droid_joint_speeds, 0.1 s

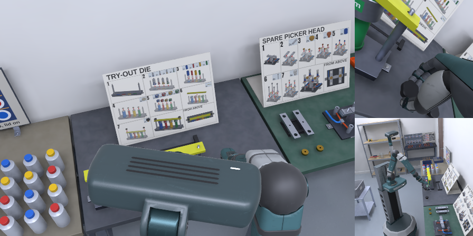R joints -30 15 133 -5 0, 450 240 76, 0 -1 -100, 87 50 0, 34, tips 15 23 124, 21 72 125, 4 71 125. Torso joints 625. Base. Camera -201 78 1166, 56 30 -77, 46 -89 -1

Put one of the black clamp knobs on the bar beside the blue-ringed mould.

[-0.23, -0.66, 0.13, 0.51, -0.03, 0.80, 0.000, 0.000, 0.000, 0.000, 0.000, 0.000, 0.000, 0.000, 0.000, 0.000, 0.000, 0.000, 0.00]
